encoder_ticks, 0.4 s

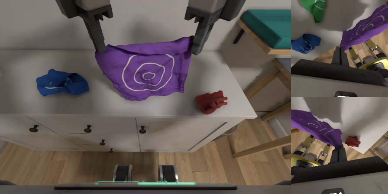R joints 119 38 -96 107 115 -94 25, 386 -129 1041, 0 0 -100, 69 -72 0, 2. L joints 122 35 -101 105 117 -91 22, 393 115 1042, 0 -1 -100, -72 -69 1, 2. Torso joints 350. Base. Head 0 54. Camera 113 0 1212, 58 0 -81, 0 -100 0
3397,2481,952,3271,3356,975,2338,2,3436,2445,901,3241,3383,1013,2294,2,350,0,0,2048,2048,2666

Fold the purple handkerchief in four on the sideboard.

3392,2483,948,3277,3350,982,2340,4,3430,2445,895,3247,3377,1021,2296,3,394,0,0,2048,2049,2666
